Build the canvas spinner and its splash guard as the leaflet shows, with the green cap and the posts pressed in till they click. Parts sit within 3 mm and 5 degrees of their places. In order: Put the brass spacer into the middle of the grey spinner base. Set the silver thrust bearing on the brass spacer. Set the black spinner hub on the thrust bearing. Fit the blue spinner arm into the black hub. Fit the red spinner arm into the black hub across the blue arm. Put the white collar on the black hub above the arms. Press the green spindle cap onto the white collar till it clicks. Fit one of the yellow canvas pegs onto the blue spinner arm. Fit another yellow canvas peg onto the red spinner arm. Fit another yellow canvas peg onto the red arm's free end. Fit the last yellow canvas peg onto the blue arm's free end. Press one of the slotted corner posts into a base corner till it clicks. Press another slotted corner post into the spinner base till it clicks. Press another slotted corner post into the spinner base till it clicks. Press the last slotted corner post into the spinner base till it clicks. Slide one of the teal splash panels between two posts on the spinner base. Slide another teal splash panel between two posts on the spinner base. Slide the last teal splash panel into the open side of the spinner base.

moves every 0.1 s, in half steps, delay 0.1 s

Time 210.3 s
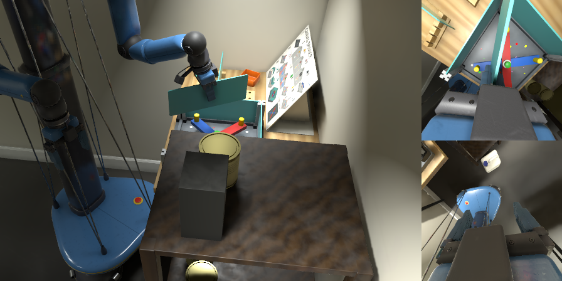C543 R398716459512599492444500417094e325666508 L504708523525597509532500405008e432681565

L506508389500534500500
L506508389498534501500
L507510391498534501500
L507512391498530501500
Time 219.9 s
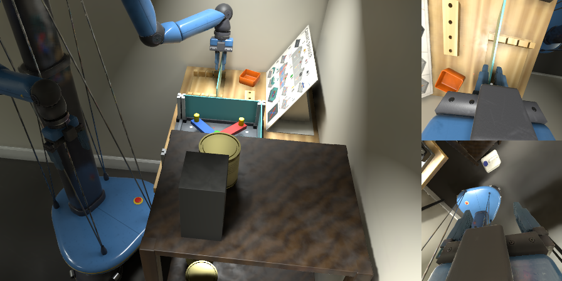C543 R398716459512599492444500417094e325666508 L515733608497596473401500512018e448677583

L500564500
L501558502500500500500
L501548502
L500528500
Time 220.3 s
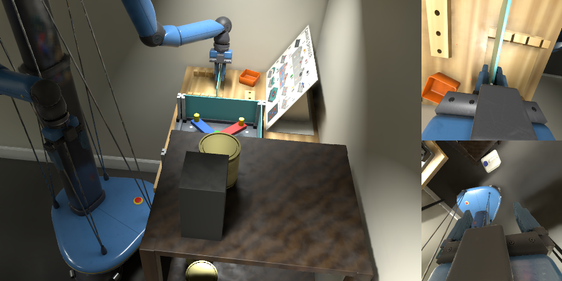C543 R398716459512599492444500417094e325666508 L515747608497597474401500512018e448677583

hold
hold
L500498500500500500482
hold
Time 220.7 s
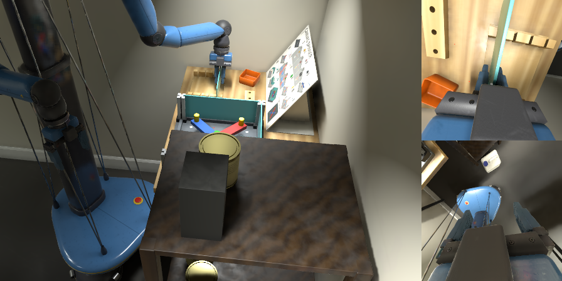C543 R398716459512599492444500417094e325666508 L515749608497597474401500512018e449677584

L500500500
hold
hold
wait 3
L500474500
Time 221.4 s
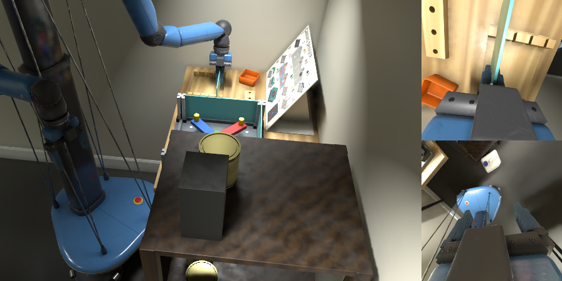C543 R398716459512599492444500417094e325666508 L515749608497597474401500512008e449677584

L499448498
L499428488500492500500
L498418476498484501500
L498418461496476501500
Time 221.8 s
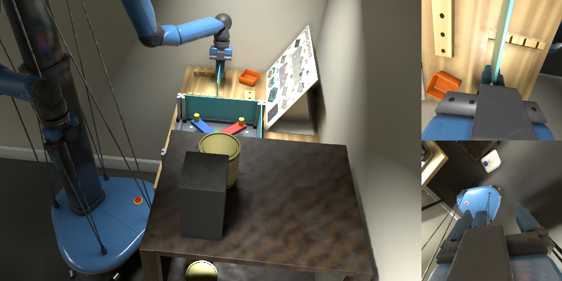C543 R398716459512599492444500417094e325667508 L515739607498597474400500510008e447678582

L497426447494470500500
L494432436492470500500
L487438427488472501500
L479446419487478499500
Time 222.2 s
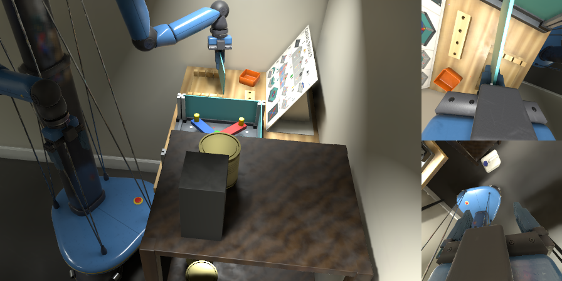C543 R398716459512599492444500417094e325667508 L514722596504596471401501489008e441679578

L472454414487486497500
L465462412487494497500
L460468409489500497500
L458476410489504499500
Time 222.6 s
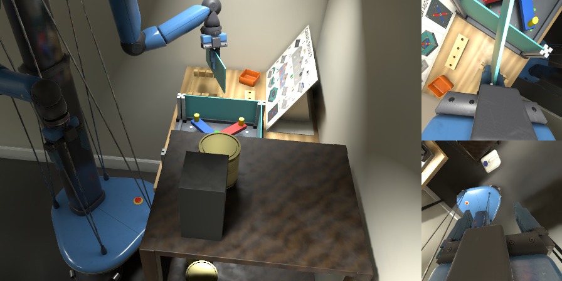C543 R398716459512599492444500417094e325667508 L508712578509593464403500477008e431681572

L454482411489510499500
L450486412491514498500
L450490412494516500500
L448494410496520499500
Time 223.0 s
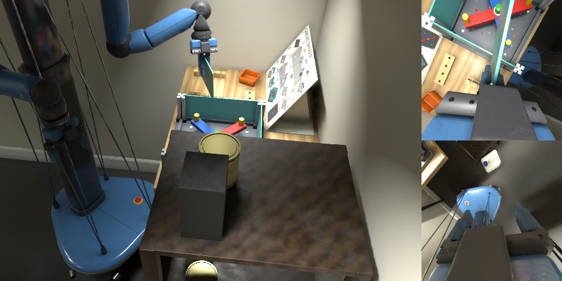C543 R398716459512599492444500417094e325667508 L498707558508590457402500483008e419681569

L446496413498522499500
L447498415500522500500
L447500415504522501500
L449502414513520501500
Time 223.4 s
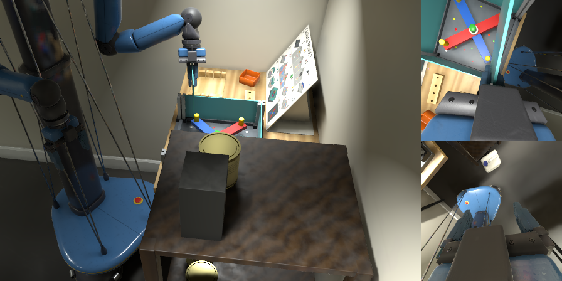C543 R397716459512599492444500417094e325667508 L486706539501590456400500498008e410680571

L451506416516518500500
L458514418520514499500
L464524427520508499500
L476534446512504499500
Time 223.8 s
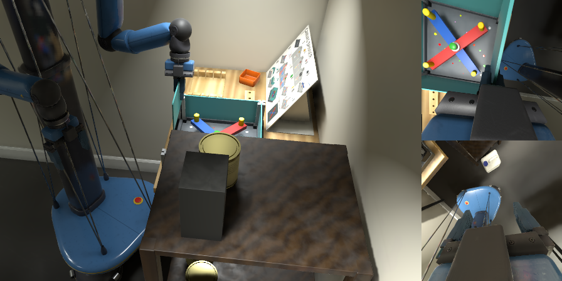C543 R398716459512599492444500417094e325666508 L475708521497595468401500510008e412680578

L488538468504502499500
L495526487
hold
hold
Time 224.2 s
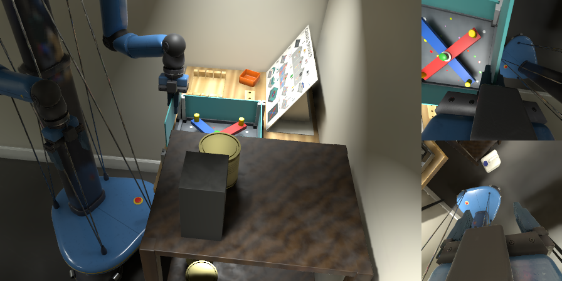C543 R398716459512599492444500417094e325666508 L471714513497596474401500512008e415680579

hold
L500504500
L500508500
L500508500
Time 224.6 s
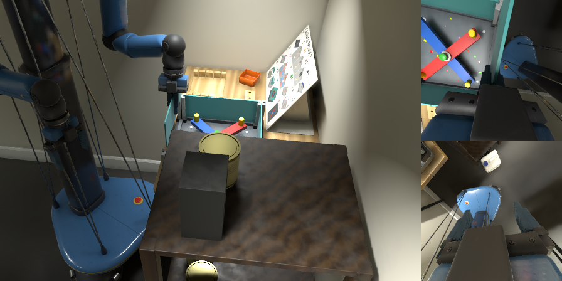C543 R398716459512599492444500417094e325666508 L471715513497596474401500512008e415680579

L500508500
L500510500
L500508500
L500510500
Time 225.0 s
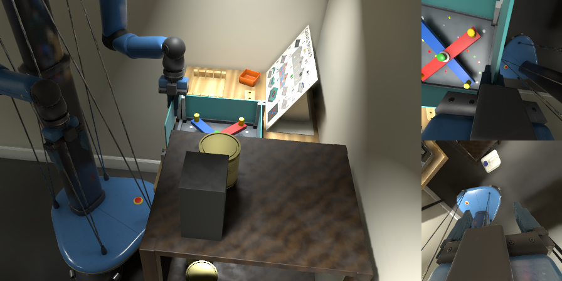C543 R397716459512599492444500417094e325666508 L471717513497597474401500512008e415680580

hold
L501506502
hold
hold
L500496500
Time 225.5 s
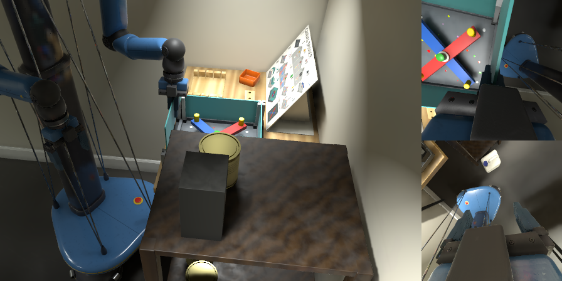C543 R397717459512599492444500417094e325666508 L471718512497597476401500512008e416680579

L499488498
hold
hold
L499502498
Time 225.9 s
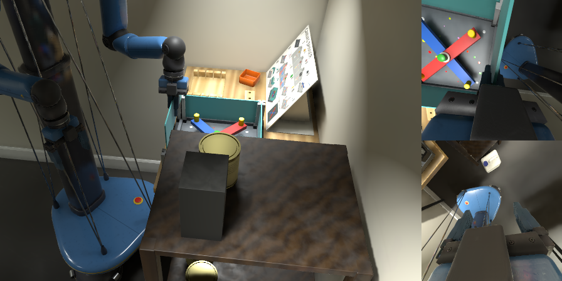C543 R398716459512599492444500417094e325667508 L471716512497596474401500512008e415680580

L499508498
L500510500
L500508500
hold
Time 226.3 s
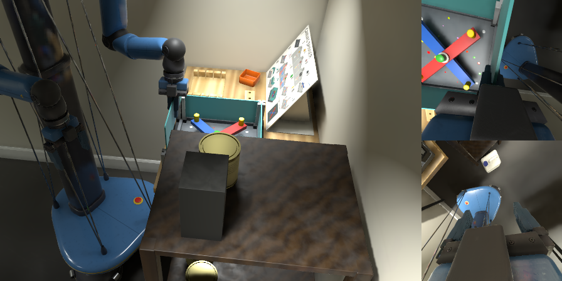C543 R398716459512599492444500417094e325667508 L471718512497596474401500512008e415680580

hold
hold
hold
hold
L500514500
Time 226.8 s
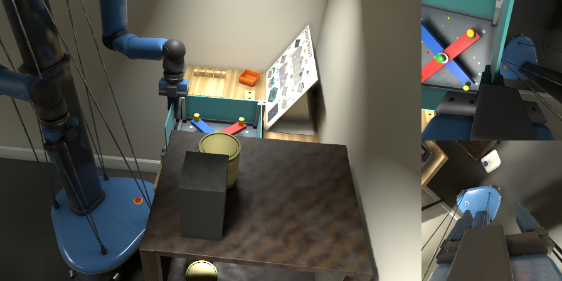C543 R398716459512599492444500417094e325666508 L471719512497596474401500512008e415680580

L500530500
L499542502
L499548502
L500548500
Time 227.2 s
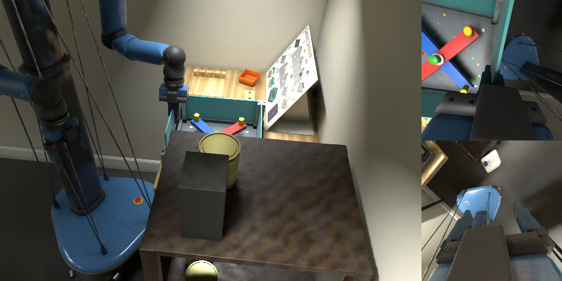C543 R398716459512599492444500417094e325666508 L471726512497596474401500512008e414680581

L500548500
L500548500
L500546500
L500538500
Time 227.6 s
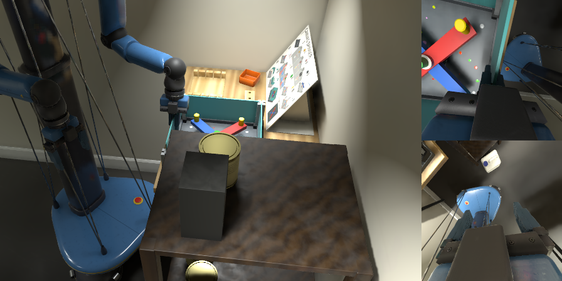C543 R398716459512599492444500417094e325666508 L471737512497596474401500512008e413679581

L500528500
L500514500
hold
hold
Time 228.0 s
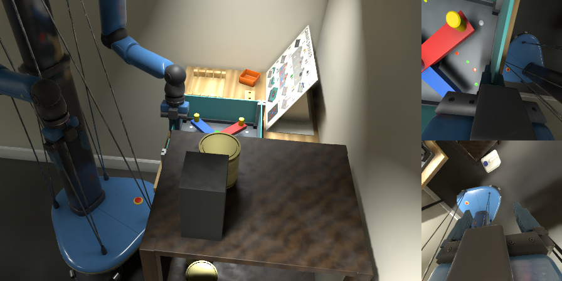C543 R398716459512599492444500417094e325666508 L471742512497597474401500512008e414680581

L499500502500500500510
hold
L500500500
hold
hold
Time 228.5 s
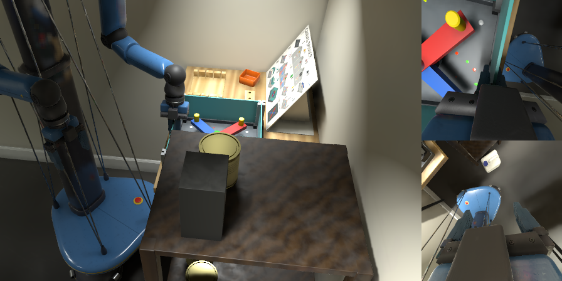C543 R398716459512599492444500417094e325666508 L471742512497597474401500512018e414679581

hold
L500494500
L500470500
L500444500
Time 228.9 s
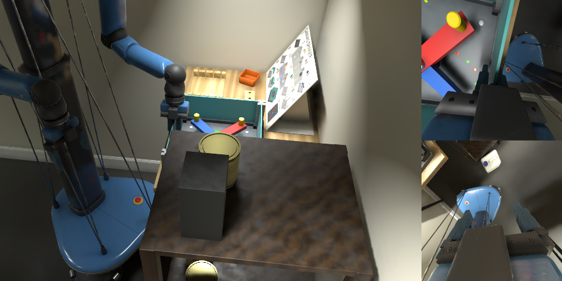C543 R398716459512599492444500417094e325666508 L471741512497597474401500512018e414680581

L500426500
L498418501500500500516
L490430501
L478446502500500500540
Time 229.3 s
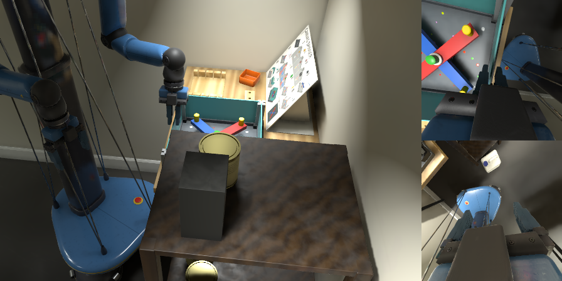C543 R398716459512599492444500417094e325666508 L471725512497596474401501512018e414679581

L458450505500500500540
L442446507500500500540
L442454507501500502540
L453468504501500502540
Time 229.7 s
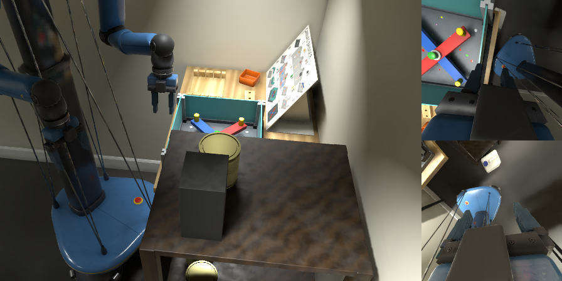C543 R398716459512599492444500417094e325667508 L461713513498597474401501512052e411678586

L476484502500500500535
hold
hold
hold
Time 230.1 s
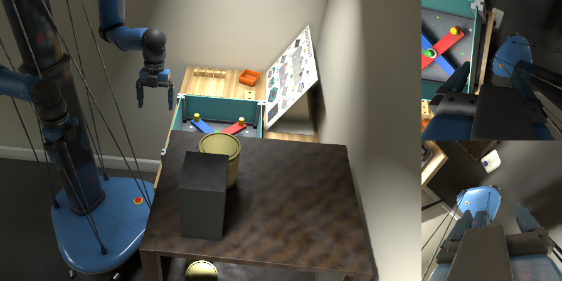C543 R398716459512599492444500417094e325667508 L456710514498597474401501512094e411678589

hold
L498500501
hold
hold
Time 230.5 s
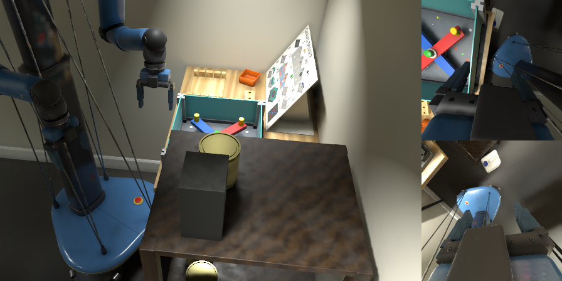C543 R398716459512599492444500417094e325666508 L456710514497597474401501512094e411678589

hold
hold
hold
hold
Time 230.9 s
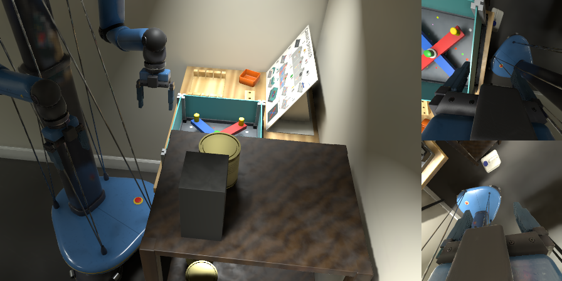C543 R398716459512599492444500417094e325666508 L456710514497597474401501512094e411678589

hold
hold
hold
hold
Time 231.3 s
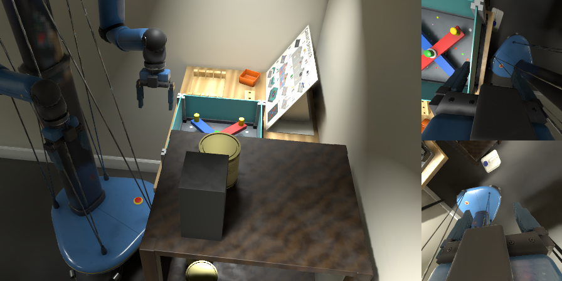C543 R398716459512599492444500417094e325666508 L456710514497597474401501512094e411678589

done
